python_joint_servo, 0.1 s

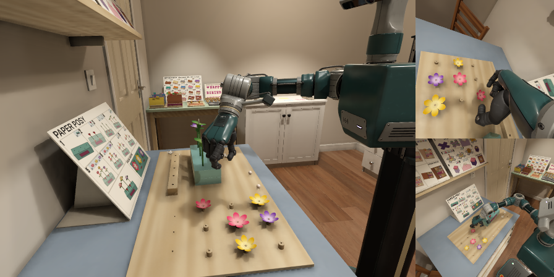R joints 87 22 -83 103 75 -62 23, 491 135 137, -1 0 -100, 49 87 -1, 29, tips 16 17 107, 16 78 107, 7 44 75, -10 40 66, -21 39 60. Torso joints 615. Base. Camera 490 691 404, 7 -94 -32, -100 -7 -3
arm.servo_j([1.512, 0.381, -1.448, 1.804, 1.305, -1.084, 0.402])
arm.gripper.move(0.029)
arm.move_thumb(0.016, 0.017, 0.107)
arm.move_index(0.016, 0.078, 0.107)
arm.move_middle(0.007, 0.044, 0.075)
arm.move_ring(-0.010, 0.040, 0.066)
arm.move_little(-0.021, 0.039, 0.060)
torso.move(0.615)
base.move(0.000, 0.000, 0.000)

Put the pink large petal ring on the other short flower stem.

arm.servo_j([1.467, 0.280, -1.500, 1.756, 1.236, -1.033, 0.416])
arm.move_thumb(0.015, 0.016, 0.106)
arm.move_index(0.016, 0.077, 0.107)
torso.move(0.617)
